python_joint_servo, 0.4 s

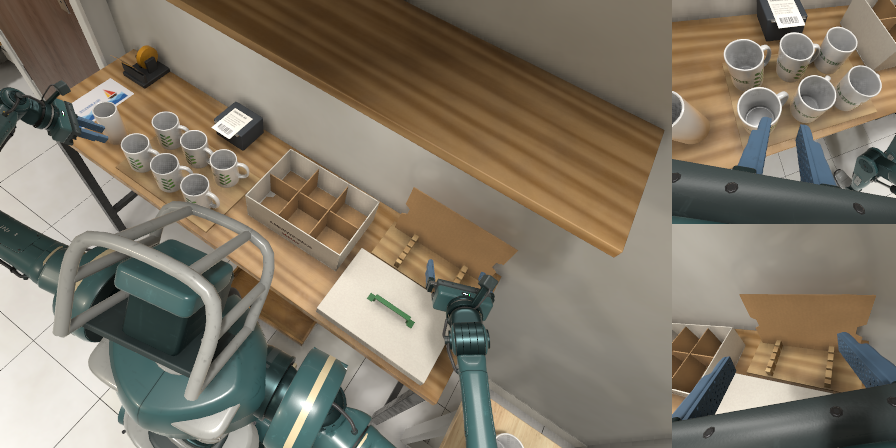R joints 78 103 -71 129 -102 34 21, 455 -376 298, 85 22 -47, 25 -97 0, 110. L joints 28 102 -42 70 -33 66 -77, 407 609 215, 55 -40 -73, -59 -81 0, 28. Torso joints 383. Base. Camera -59 -226 1149, 49 14 -86, 45 -89 11
right.servo_j([1.355, 1.801, -1.241, 2.243, -1.777, 0.588, 0.366])
right.gripper.move(0.110)
left.servo_j([0.484, 1.778, -0.734, 1.223, -0.580, 1.147, -1.344])
left.gripper.move(0.028)
torso.move(0.383)
base.move(0.000, 0.000, 0.000)

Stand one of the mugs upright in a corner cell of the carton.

right.servo_j([1.355, 1.800, -1.241, 2.243, -1.778, 0.589, 0.367])
left.servo_j([0.472, 1.737, -0.742, 1.224, -0.596, 1.106, -1.352])
